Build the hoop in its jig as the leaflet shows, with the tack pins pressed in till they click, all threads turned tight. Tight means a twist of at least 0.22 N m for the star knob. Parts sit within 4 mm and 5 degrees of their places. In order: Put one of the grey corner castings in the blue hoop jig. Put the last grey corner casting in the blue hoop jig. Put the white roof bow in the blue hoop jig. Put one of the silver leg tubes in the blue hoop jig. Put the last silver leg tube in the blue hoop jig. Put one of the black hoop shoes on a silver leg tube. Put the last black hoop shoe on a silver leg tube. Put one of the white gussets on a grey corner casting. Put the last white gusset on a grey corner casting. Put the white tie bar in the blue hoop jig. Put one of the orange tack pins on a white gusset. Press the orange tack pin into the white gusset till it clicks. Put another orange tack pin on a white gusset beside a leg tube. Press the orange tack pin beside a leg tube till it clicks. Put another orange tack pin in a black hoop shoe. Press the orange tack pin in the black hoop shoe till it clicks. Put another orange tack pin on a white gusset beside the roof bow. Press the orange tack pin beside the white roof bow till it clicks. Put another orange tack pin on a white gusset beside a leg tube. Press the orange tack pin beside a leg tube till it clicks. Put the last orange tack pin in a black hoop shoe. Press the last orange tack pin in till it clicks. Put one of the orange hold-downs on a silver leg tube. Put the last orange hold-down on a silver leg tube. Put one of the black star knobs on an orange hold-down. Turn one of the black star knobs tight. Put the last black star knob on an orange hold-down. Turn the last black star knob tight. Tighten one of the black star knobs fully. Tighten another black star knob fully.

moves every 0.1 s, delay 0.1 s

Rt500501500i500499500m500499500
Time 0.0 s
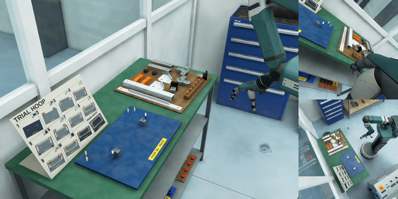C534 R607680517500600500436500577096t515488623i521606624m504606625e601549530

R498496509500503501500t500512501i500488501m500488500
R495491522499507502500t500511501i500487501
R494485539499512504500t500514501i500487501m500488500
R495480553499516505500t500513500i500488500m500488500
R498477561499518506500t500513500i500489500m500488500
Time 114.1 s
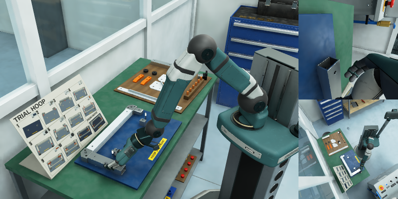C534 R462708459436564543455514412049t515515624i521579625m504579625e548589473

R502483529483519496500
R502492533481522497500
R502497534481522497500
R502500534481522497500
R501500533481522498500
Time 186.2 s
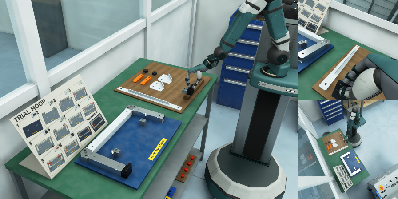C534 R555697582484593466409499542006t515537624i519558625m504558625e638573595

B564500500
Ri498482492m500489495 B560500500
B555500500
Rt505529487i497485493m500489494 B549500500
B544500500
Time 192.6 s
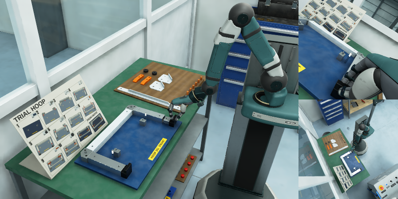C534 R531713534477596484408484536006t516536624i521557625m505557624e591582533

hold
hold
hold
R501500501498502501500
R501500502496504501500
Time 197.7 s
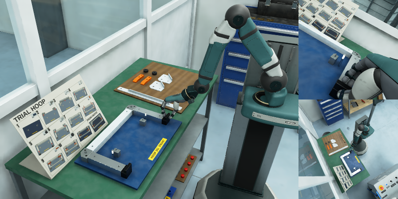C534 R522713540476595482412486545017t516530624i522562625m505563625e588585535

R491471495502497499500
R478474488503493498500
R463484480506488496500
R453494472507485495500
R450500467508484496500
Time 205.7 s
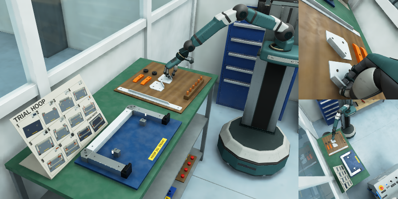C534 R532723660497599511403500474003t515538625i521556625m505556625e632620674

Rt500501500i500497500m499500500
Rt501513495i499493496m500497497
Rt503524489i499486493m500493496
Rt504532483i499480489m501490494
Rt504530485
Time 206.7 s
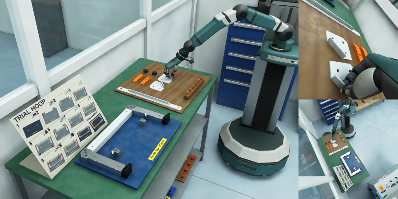C534 R532723660497599511403500474000t515541624i519554625m504554625e633620674

R500493500
R500486500
R500477500
R500471499
R497465493500499500500
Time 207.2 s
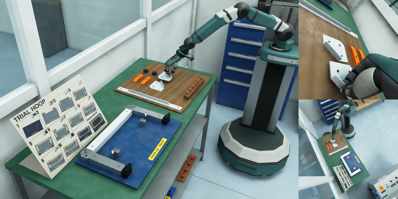C534 R532716660497599511403500474000t515541624i519554625m504554625e634617674

R494465485500498500500
R490475473500496500500
R487487464500495500500
R487497465500495500500
R490499471500496500500
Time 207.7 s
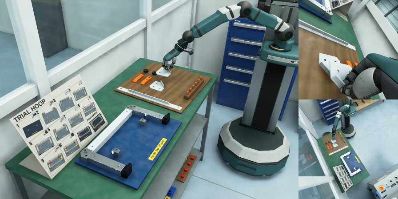C534 R528704648497599511405500468000t515541624i519554625m504554625e636614670

R495499484
R499499493500499500500
R501500499
hold
R500498500
R500487500
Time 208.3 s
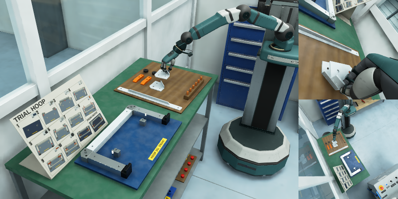C534 R526704642497599511406501465000t515541624i519554625m504554625e634618667

R500477500
R500480500
hold
Rt503529485
hold
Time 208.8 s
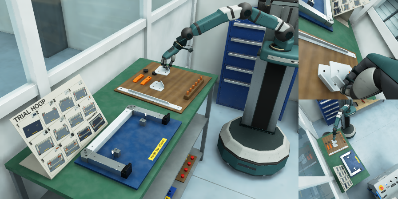C534 R526697642497599511406501465000t515541624i519554625m504554625e635616667

R501499500
B503500499
B509500499
B516500500
B523500500
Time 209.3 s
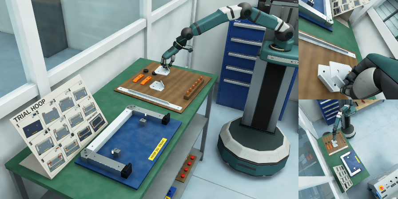C534 R525697641497599511406500466000t514541624i519554625m504554625e634615664

B530500500
B537500499
B543500499
B548500499
B553500500
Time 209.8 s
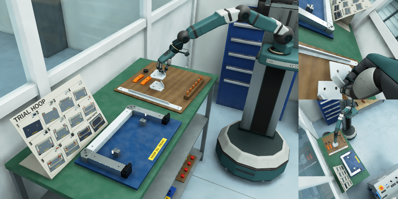C534 R517697625497599511406501466000t514541624i519554625m504554625e625615646

B558500500
B562500499
B566500499
B570500499
B572500499
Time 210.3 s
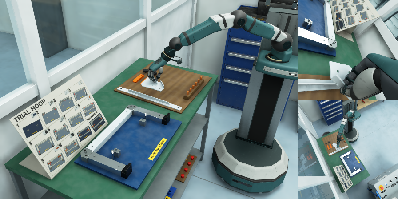C534 R503697596497599511406501466000t514541624i519554625m504554625e611615617

B574500498
B575500498
R500499500 B576500499
B576500499
B575500499
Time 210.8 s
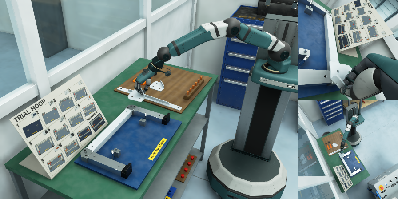C534 R488697565497599511406501466000t514541624i519554625m504554625e598615589

B574500498
B572500499
B570500499
B567500499
B563500499
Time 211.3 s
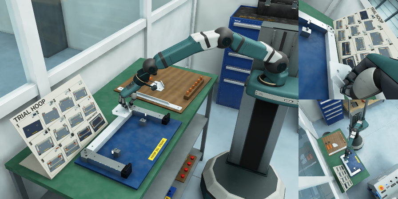C534 R471697531497599511406501467000t514541624i519554625m504554625e581616555

B558500499
B553500499
B548500499
B543500499
B537500499
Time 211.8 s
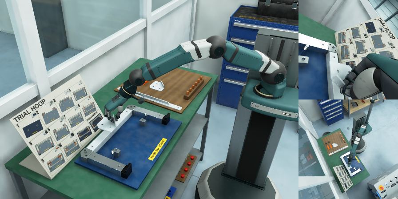C534 R458697505497599511406501467000t514541624i519554625m504554625e568616528

B531500500
Rt502528486i500479490 B524500500
B517500500
B510500500
Ri498482492m501488494
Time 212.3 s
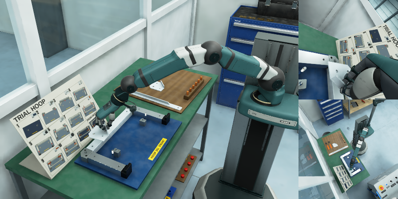C534 R451697492497599511406501467000t514541624i522553625m504555625e561616515

hold
hold
Rt505528486i502478488m500487493
hold
hold
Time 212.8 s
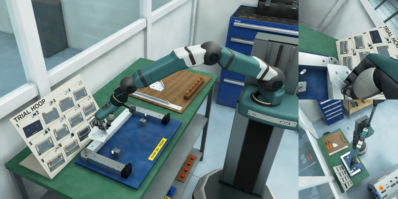C534 R451697491497599511406501467000t512541623i518553625m505555625e561616514

R496504492498500504500i500481490
R491511483496501509500
R487518475494501512500t506528486i499482491
R485522473493501513500
R489522480495500510500
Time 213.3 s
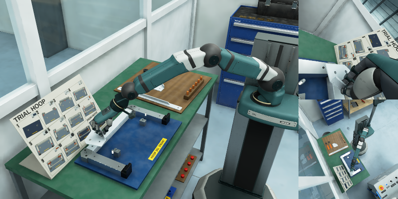C534 R446702483485599505406487469000t512541623i521553625m505555625e559620511

R495521489497500506500
R499515495
R500509498
R500504500t507528487i498483492
R500501500
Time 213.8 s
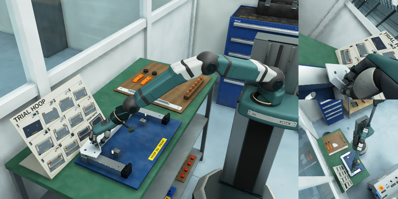C534 R444710479478597501407479470000t512541623i521553625m505555625e558625509

hold
hold
hold
Rt507528486
R500500501
R499502502501500500500
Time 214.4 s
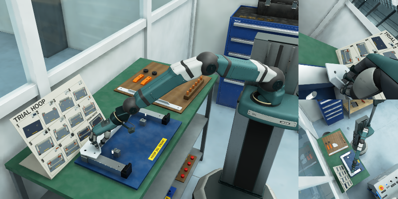C534 R444711479478597501407479470000t514541624i523553625m505555625e558625509

R499503502
R500504501
R501505500
R501505500
R500505500
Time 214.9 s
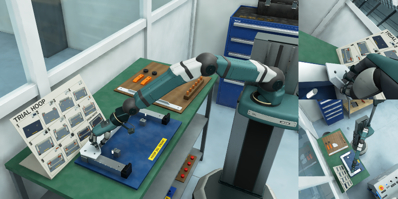C534 R444712480478597501407479469000t514541624i523553625m505555625e557626509

R500504500
Rt508528486m500486492
hold
hold
R500501499500500500500m502487493
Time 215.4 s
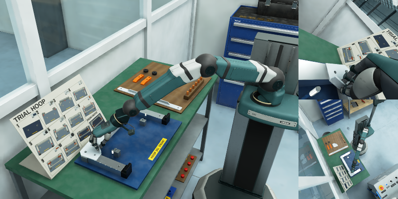C534 R444714480478597501407479469000t514541624i523553625m502555625e557627509

R501501498
R501501497
R501501497
R501501498500500500500i496481491
hold
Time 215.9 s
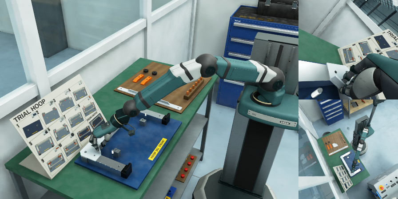C534 R444714479478597501407479469000t515541624i523554625m502555625e557627509

hold
hold
Rt504515495i498490496m502493497
Rt501500500i501500500m500499500
Rt500498500i500502500m500502500
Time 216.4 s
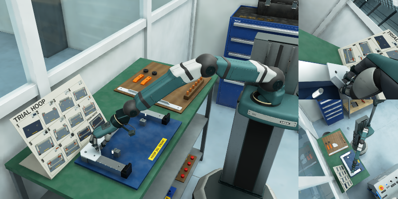C534 R444714479478597501407479469000t515541624i522554625m503555625e557627509

Rt500496500i501504500m499504500
Rt500495499i500505499m500505499
Rt501494500i499505500m501504500
Rt501496500i499503500
Ri499501500m501500500
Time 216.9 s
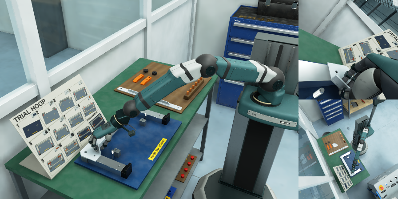C534 R444714478478597501407479469012t515534624i522561625m503561625e557627509

R500497500m501500500
R500493500
R500487500i499500500
R500480500
R500481500
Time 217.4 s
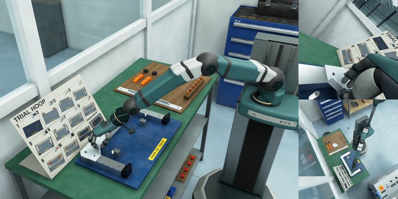C534 R444709479478597501407479469013t515533624i521561625m504561625e558624509

R500489500
hold
hold
hold
Rt499495502i500506502m500496497
Rt499482503i499521503m501486485
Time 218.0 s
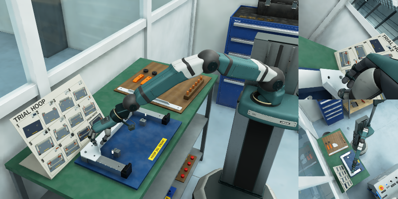C534 R444707479478597501407479469014t515532624i521562626m504560625e559623509

Rt500469502i496533501m502481466
Rt501464499i496535498m502487457
Rt501470496i496526495m501497466
Rt500482496m501502482
hold
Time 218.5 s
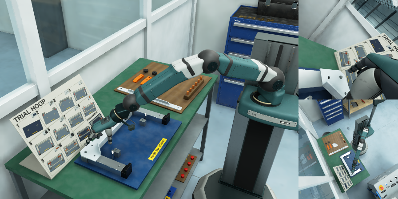C534 R444707479478597501407479469064t516493625i516602625m506543578e559623509

Rm500500498
hold
R501498506t500517501i499489500
R502495517502501500500
R505494532504501500500t500515501
R508497544505501500500t500512500i500491499
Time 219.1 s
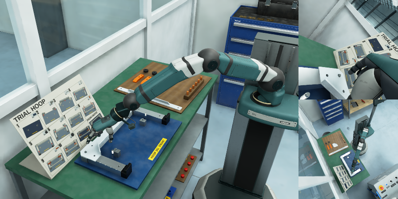C534 R444706482478597502407479469053t515500624i515592626m506543575e559621511

R510499551506502500500t500514500i500488500
R512500553506502500500t500513500i500487500
R514500553507502500500t500511500i500488500
R516500553507501500500t500509500i500488500
R517500553507502499500t500508500i500488500
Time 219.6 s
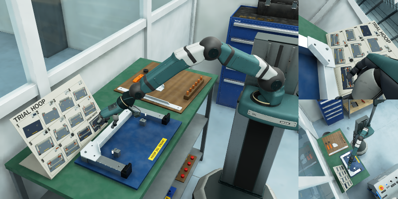C534 R449705507477596513406482470027t515518624i515577625m506543575e562612520

R518500552507502499500t500509500i500488500
R520500552507502499500t500510500i500495500
R523500551507502499500t500504500i500495500
R524500550507502499500t500504500i500497500
R526500549507502498500t500502499i500496499
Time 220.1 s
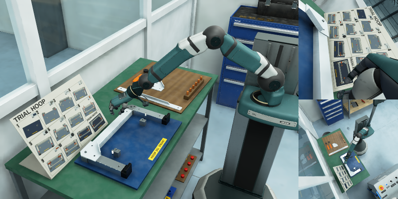C534 R459705534478594525406486471008t515531625i515564626m506543574e566604530

R527500549507502498500t501510497i502489497m500500498
R529500547507502498500t500503499i500497499m500500499
R531501546507502498500t500507498i501493498m500500498
R532500546507502497500t501510497i502491497m500500497
R534500545507502497500
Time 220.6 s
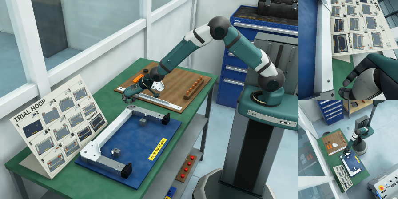C534 R475705561481590538404492472000t516538623i517554623m506543573e574596541

R535500543507502497500t500495502i499505502m500500502
R534500538506502497500t499493503i498509503m500500502
R529500532505501497500t499493502m500500502
R520501522504501498500m500500501
R510501511m500500501
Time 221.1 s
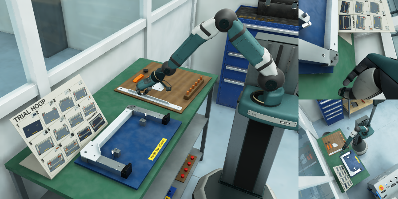C534 R491705580486587548403499474002t515534624i516559626m506543573e580591547

hold
hold
hold
B497500500
B488500500
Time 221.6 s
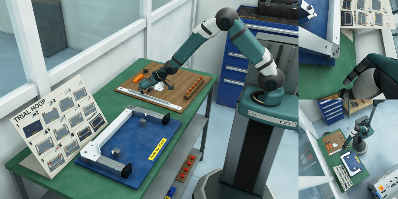C534 R492705582487586549403500475004t515533624i516560626m506543574e580591548

B475500500
B461500500
B450500500
B442500500
B437500500
